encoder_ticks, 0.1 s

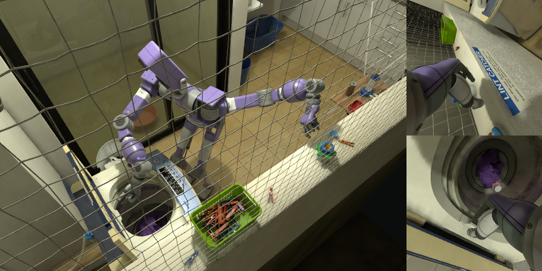R joints 100 5 -91 73 31 -73 -88, 661 31 887, 97 -18 -19, -17 14 -98, 11, tips 15 28 124, 15 65 126, 6 43 74, -10 40 66. L joints 122 143 -43 69 99 -101 -96, -79 702 1192, 3 61 -79, -97 21 13, 34, tips 15 -13 125, 15 -80 126, 6 -44 75, -10 -40 66. Torso joints 412. Base. Camera 933 803 2300, -49 -38 -79, -59 81 -2
3180,2104,1010,2875,2403,1213,1050,11,15,28,124,15,65,126,6,43,74,-10,40,66,3432,3674,1562,2829,3179,894,960,34,15,-13,125,15,-80,126,6,-44,75,-10,-40,66,412,0,0,2048

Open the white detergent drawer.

3160,2030,977,2746,2359,1271,1028,11,15,28,125,15,66,125,6,43,75,-10,40,66,3384,3652,1599,2662,3148,936,908,34,14,-13,125,15,-80,126,6,-44,75,-10,-41,66,412,0,0,2048
